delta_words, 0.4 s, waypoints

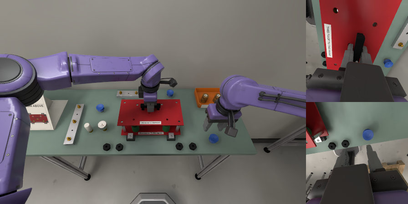R 235 493 266, 0 100 0, 100 0 1, 46. L -10 502 370, 0 100 0, -1 0 100, 20. Base. Head 0 52. Camera 637, 0 78 62, 100 0 0

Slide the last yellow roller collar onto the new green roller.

R right 0 L right 1 down 10 near 1 tipaway 0 close 20 E499500
